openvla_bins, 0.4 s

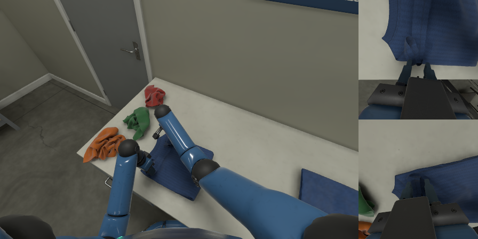R -32 85 891, 19 51 84, 85 34 -40, 34. L -145 246 769, 20 60 77, 85 29 -45, 34. Base. Head 0 52. Camera 1654, 0 -62 -79

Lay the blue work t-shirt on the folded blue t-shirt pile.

172 140 110 129 110 139 115 170 141 110 139 111 137 108 128 128 128 128 128
